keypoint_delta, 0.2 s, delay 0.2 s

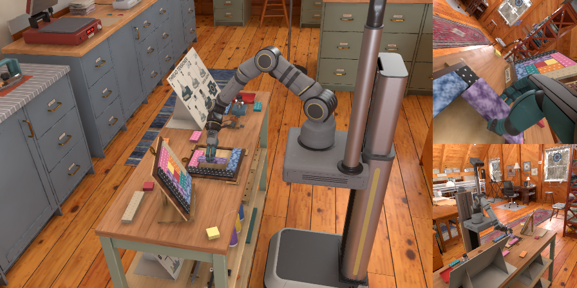R -64 961 1348, -7 97 -25, -23 -26 -94, 34, tips 12 12 104, 18 59 105, 3 59 106. Base. Camera 1796, -3 55 83, 100 5 0

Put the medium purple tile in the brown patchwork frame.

R499504500498496485506503513t500516497i499492498m500492498 B500500500
